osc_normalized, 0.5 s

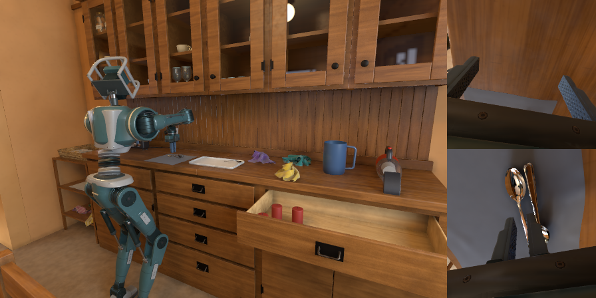R 482 39 239, 0 0 -100, 100 5 0, 16. L 426 300 304, 1 -1 -100, 100 4 1, 110. Base. Camera -770 -1289 599, 80 56 -20, 57 -82 -3

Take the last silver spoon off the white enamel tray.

[0.048, -0.285, 0.031, 0.000, 0.000, 0.000, 0.67, 0.000, 0.000, 0.000, 0.000, 0.000, 0.000, -1.00, 0.000, 0.000, 0.000]
